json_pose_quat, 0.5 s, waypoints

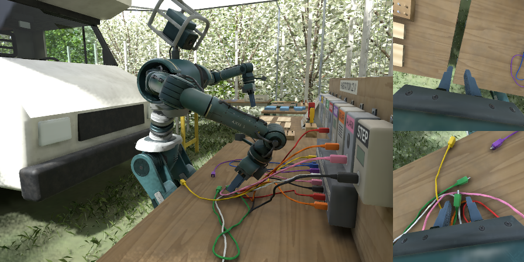R 388 -387 41, -56 13 -82, 22 98 1, 36. L 338 373 231, 20 0 -98, -1 -100 0, 28. Base. Camera 550 -1180 368, -33 93 -18, 94 34 -2
{"right": {"position": [0.388, -0.387, 0.041], "rotation": [0.299, -0.105, -0.948, -0.037], "gripper": 0.036}, "left": {"position": [0.338, 0.373, 0.231], "rotation": [0.001, 0.995, -0.007, 0.101], "gripper": 0.028}, "base": [0.000, 0.000, 0.000]}

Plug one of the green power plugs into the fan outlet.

{"right": {"position": [0.383, -0.386, 0.034], "rotation": [0.297, -0.111, -0.947, -0.039]}}
